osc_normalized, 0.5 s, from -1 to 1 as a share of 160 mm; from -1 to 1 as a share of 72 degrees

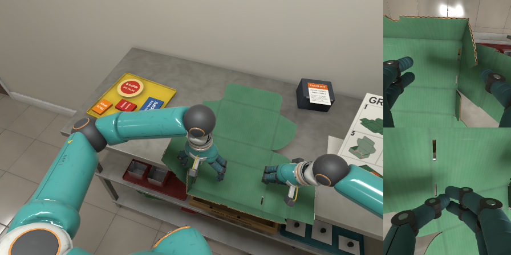R 460 -130 928, 23 38 -89, -13 92 36, 0, tips 0 -5 145, 12 5 147, -12 5 147. L 396 72 973, 5 -5 -100, -1 100 -5, 89, tips 0 54 145, 12 -53 146, -12 -53 146. Base. Camera 45 -21 1633, 58 21 -79, 34 -94 0

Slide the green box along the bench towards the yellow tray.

[0.000, 0.000, 0.000, 0.000, 0.000, 0.000, 1.00, 0.000, 0.037, -0.015, 0.000, -0.031, -0.010, 0.000, -0.028, -0.008, 0.259, -0.267, -0.132, 0.025, 0.026, 0.011, -0.42, 0.000, 0.000, 0.000, 0.000, 0.000, 0.000, 0.000, 0.000, 0.000, 0.000, 0.000, 0.000]
